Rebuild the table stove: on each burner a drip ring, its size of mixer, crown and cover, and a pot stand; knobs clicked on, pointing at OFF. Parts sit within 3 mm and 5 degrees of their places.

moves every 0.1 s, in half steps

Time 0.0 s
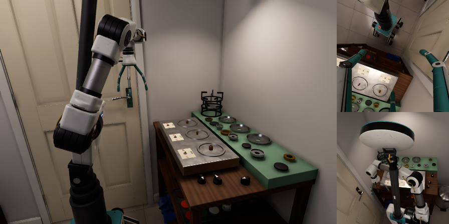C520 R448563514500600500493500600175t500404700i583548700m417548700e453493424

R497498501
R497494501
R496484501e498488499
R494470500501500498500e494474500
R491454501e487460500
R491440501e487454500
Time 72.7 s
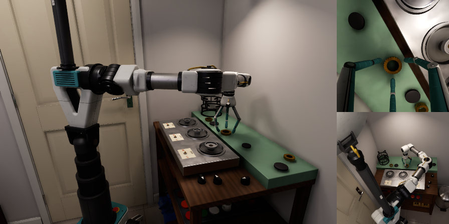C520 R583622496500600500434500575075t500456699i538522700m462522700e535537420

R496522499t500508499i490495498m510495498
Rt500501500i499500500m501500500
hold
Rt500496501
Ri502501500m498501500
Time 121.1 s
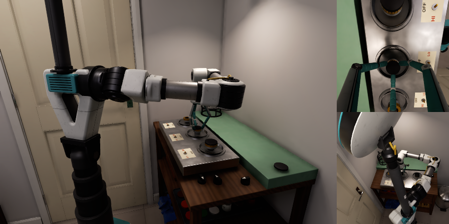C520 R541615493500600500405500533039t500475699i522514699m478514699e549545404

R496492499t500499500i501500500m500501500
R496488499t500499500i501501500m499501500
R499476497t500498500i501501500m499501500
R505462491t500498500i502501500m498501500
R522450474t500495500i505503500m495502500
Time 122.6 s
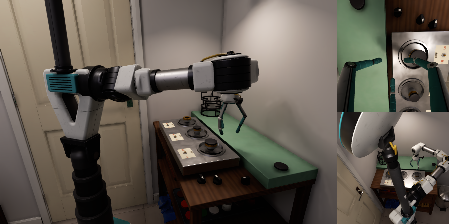C520 R573605456499600500405499532075t500456700i538522700m462522700e539523374

R593498390
R593496390e479484469
R593496390e483492475
R592496392e491500484
R592498392e496504492
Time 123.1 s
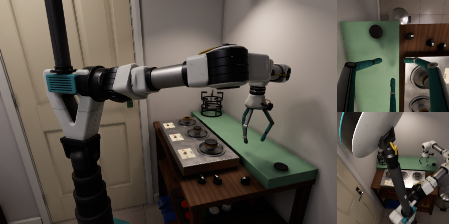C520 R593605433499600500405499532075t500456700i538522700m462522700e534519367

R592500392
R589508393
R576528408
R559550427
R536562455
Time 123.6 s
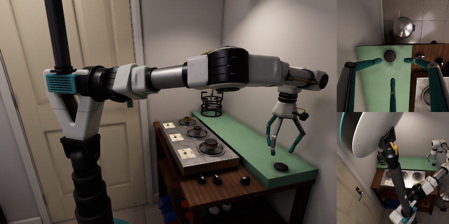C520 R611609413499600501405499533075t500456700i538522700m462522700e535521367

R519560477
R505542491
R499522497
R496508501
hold
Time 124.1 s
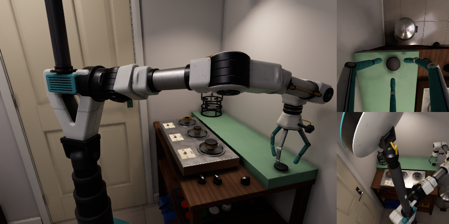C520 R614618410500600500405500533075t500456700i538522700m462522700e536523368

hold
hold
hold
R496514499t500505500i496497500m504497500
R494530498
R494538498t500501500i499499500m501500500
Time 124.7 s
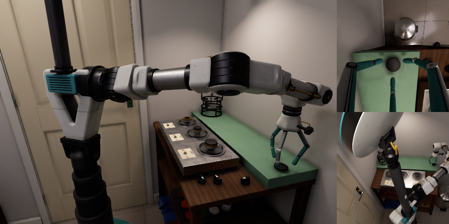C520 R614620410500600500405500533068t500460700i535520700m465520700e536523369

R496534499t500505499i494496499m507497499
Rt500502500i498499500m502499500
R496508499t500505499i494497499m505497499
Rt500499500i502501500m498501500
Rt500498500
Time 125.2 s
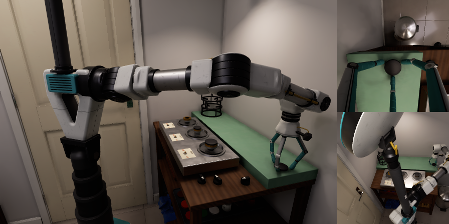C520 R613625410500600500405500532058t500464699i530518699m469518699e537524370

hold
hold
Rt500505500i496498500m504498500
hold
Rt500505500i496498500m504498500
Rt500505500i496498500m504498500
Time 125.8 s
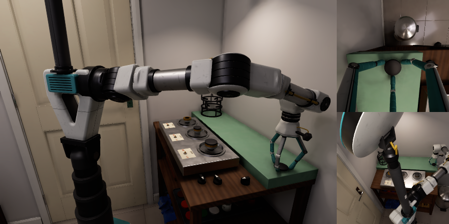C520 R613625410500600500405500532055t500466699i530517699m471517699e537524369

Rt500505500i496498500m504498500
Rt500505500i496498500m504497500
Rt500501500i500499500m500499500
Rt500504499i494496499m506496499
Rt500509498i488493497m512493497
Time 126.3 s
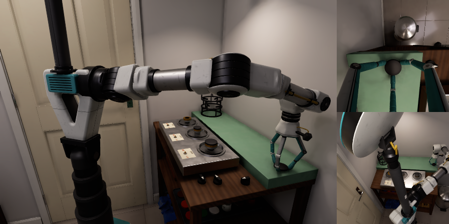C520 R613625410500600500405500532047t500471699i526515699m474516699e537524369

Rt500512497i484491496m516491496
R496490501i485492496
R496476501
R496454501e499504497
R496428499
R490408509
